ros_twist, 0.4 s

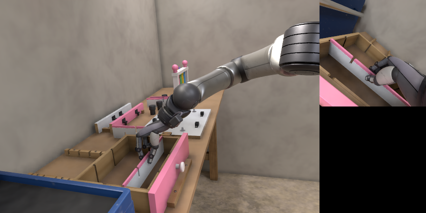R 316 -457 839, 23 5 -97, 48 -87 7, 1, tips 12 33 105, 20 47 106, 5 46 105, -9 36 49. Base. Camera 637 -6 1135, -63 -73 -27, -74 67 -10

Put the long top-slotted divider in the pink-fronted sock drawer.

twist: {linear: {x: 0.001, y: 0.000, z: -0.021}, angular: {x: 0.00, y: 0.00, z: 0.00}}
gripper: {position: 0.000}
thumb: {thumb_x: 0.000, thumb_y: 0.000, thumb_z: 0.000}
index: {index_x: 0.000, index_y: 0.000, index_z: 0.000}
middle: {middle_x: 0.000, middle_y: 0.000, middle_z: 0.000}
ring: {ring_x: 0.000, ring_y: 0.000, ring_z: 0.000}
cmd_vel: {linear: {x: 0.000, y: 0.000}, angular: {z: 0.000}}
